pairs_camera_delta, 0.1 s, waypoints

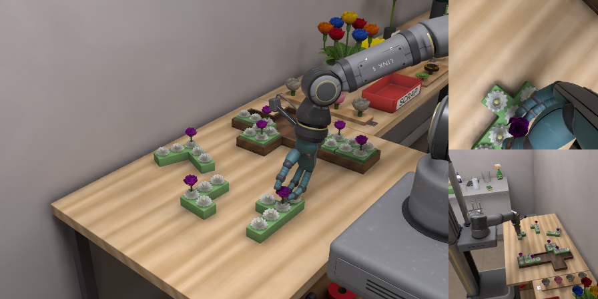R 117 79 1025, -57 81 -11, 50 45 74, 30, tips 12 18 105, 18 61 106, 4 61 105. Base. Camera 647, -1 -87 -49

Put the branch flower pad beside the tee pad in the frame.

position x=+0 y=+0 z=+0 rotation rx=+0.2 ry=+0.5 rz=+0.6 grip=-7 thumb thumb_x=+0 thumb_y=+7 thumb_z=+0 index index_x=+0 index_y=-6 index_z=+0 middle middle_x=+0 middle_y=-5 middle_z=+0 | base forward=+0 left=+0 turn_left=+0.0
